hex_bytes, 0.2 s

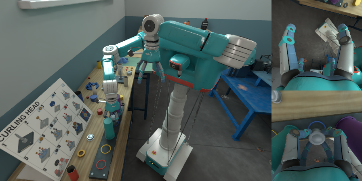R -120 595 580, 0 100 0, 83 0 55, 42, tips 0 -27 123, 28 0 123, 0 29 123, -28 0 123. L 68 307 570, 0 100 0, -77 0 63, 126, tips 0 73 123, 73 0 123, 0 -73 123, -73 0 123. Base. Camera 663, 1 57 82, 100 -2 0

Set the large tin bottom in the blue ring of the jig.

7F480383A800800800C82800800800800800800800800800800800800800800800800800800000800800800800800800800800800800800800800800800
